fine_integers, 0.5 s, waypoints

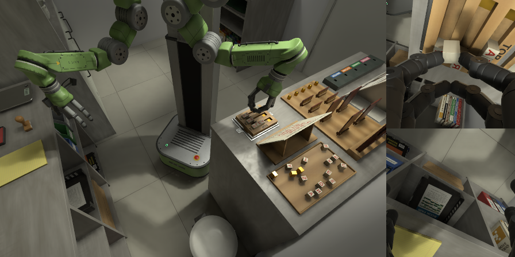R 503 -252 119, 0 0 -100, 0 100 0, 126, tips 18 -74 147, 18 74 147, -18 74 147, -18 -74 147. L 125 414 98, 28 -22 -93, 27 95 -15, 13, tips 18 15 146, 18 -14 146, -18 -6 144, -18 7 143. Base. Camera 750 458 736, -52 -30 -80, -45 89 -4
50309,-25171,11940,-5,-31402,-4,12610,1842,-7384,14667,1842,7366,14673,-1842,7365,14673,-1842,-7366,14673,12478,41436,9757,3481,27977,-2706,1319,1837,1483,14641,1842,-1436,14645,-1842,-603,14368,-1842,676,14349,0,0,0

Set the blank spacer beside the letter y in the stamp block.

50317,-25146,11928,-1,-31411,-8,12610,1842,-7381,14669,1842,7362,14675,-1842,7362,14675,-1842,-7362,14675,12479,39033,8491,7683,27028,-2927,30,1837,688,14292,1842,-372,14186,-1842,-327,14186,-1842,416,14192,9,-2,0
